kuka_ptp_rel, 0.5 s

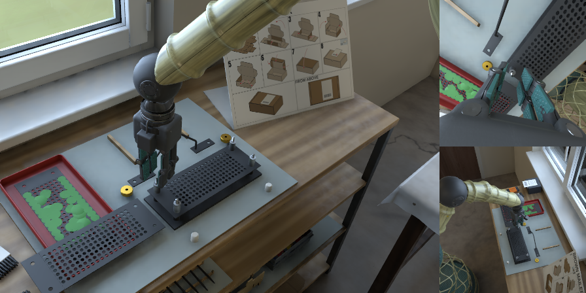R joints 144 3 13 104 -15 -42 102, 732 -128 103, 0 0 -100, -99 -14 0, 30. Torso joints 525. Base. Camera 283 406 798, 37 -65 -66, -82 -57 9

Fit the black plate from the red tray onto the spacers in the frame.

PTP_REL {A1 0.82, A2 -1.61, A3 0.41, A4 -0.38, A5 2.05, A6 -0.77, A7 2.69}
GRIP(70.3)
